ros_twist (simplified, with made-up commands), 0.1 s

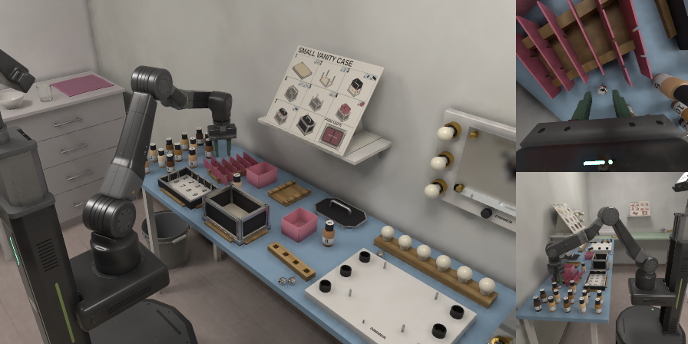R 643 169 44, 0 0 -100, -86 52 0, 38. Base. Camera -386 -1127 908, 60 63 -50, 73 -69 0

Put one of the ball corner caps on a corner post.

twist: {linear: {x: -0.006, y: 0.000, z: -0.084}, angular: {x: 0.00, y: 0.00, z: 0.00}}
gripper: {position: 0.038}
cmd_vel: {linear: {x: 0.000, y: 0.000}, angular: {z: 0.00}}
